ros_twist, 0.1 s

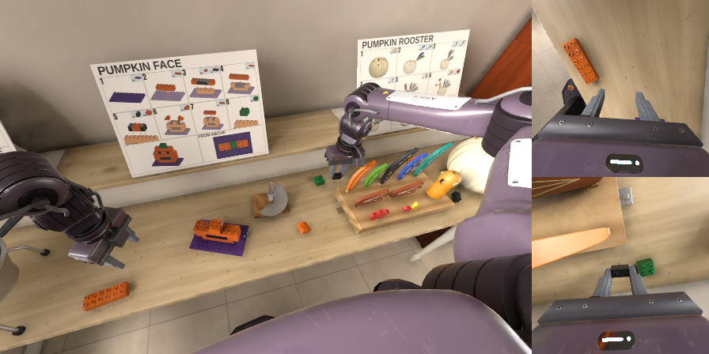R 499 -432 51, 0 0 -100, 20 98 0, 30. L 431 234 90, 0 0 -100, 88 -47 0, 56. Base. Camera 129 -28 607, 61 -22 -76, -34 -94 0

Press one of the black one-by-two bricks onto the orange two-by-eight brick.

right_twist: {linear: {x: -0.010, y: 0.050, z: 0.185}, angular: {x: 0.01, y: -0.02, z: -0.66}}
right_gripper: {position: 0.001}
left_twist: {linear: {x: 0.000, y: 0.000, z: 0.000}, angular: {x: 0.00, y: 0.00, z: 0.00}}
left_gripper: {position: 0.056}
cmd_vel: {linear: {x: 0.000, y: 0.000}, angular: {z: 0.00}}
